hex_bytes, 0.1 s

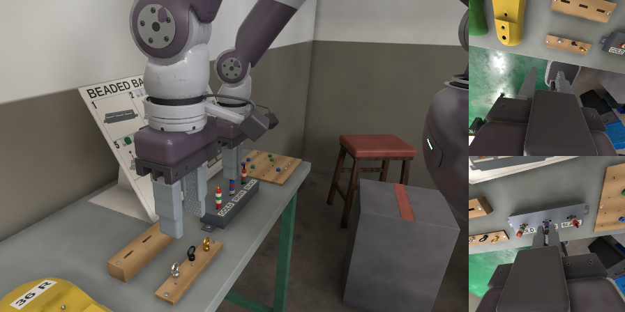R -3 305 613, 0 100 0, 46 0 89, 10. L -63 230 336, -1 100 0, 46 0 89, 40. Base. Camera 389, 0 40 92, 100 -1 0

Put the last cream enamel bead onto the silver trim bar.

7FE7FC80A800800800FFF800800800800800800936800800800
